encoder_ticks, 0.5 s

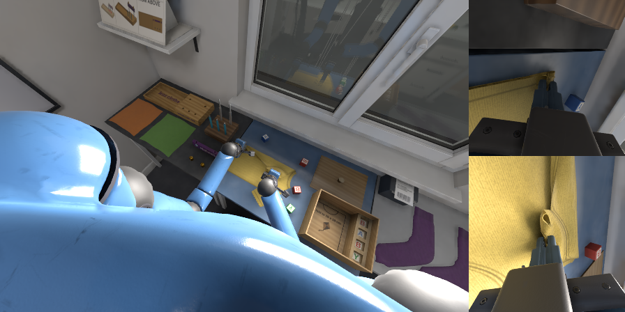R joints -37 -10 105 -32 -69 -36, 457 -73 25, 64 -14 -75, 73 -17 66, 4. L joints -8 0 95 3 -53 85, 574 133 23, 65 -14 -75, 73 -17 66, 4. Torso joints 660. Base. Camera 91 21 808, 45 16 -88, 33 -94 0
1629,1932,3248,1679,1263,1641,4,1953,2043,3131,2084,1439,3012,4,660,0,0,2048

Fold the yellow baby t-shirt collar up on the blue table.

1637,1937,3253,1684,1259,1629,20,1953,2051,3131,2084,1431,3013,20,660,0,0,2048
